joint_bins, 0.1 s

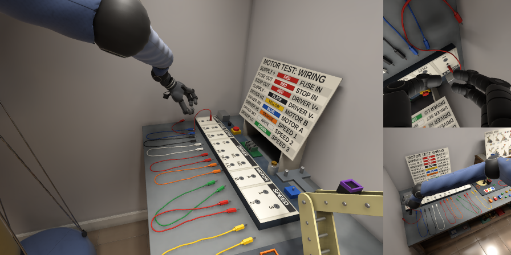R joints 69 18 -97 84 -41 -51 82, 932 64 135, 66 6 -75, 44 78 45, 19, tips 0 -22 159, 15 20 160, -15 20 160. Torso joints 933. Base. Camera 543 -840 538, 34 81 -47, 92 -39 0

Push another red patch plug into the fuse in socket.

132 122 128 123 106 135 123 32 128 128 128 128 128 128 128 128 128 127 128 128 128
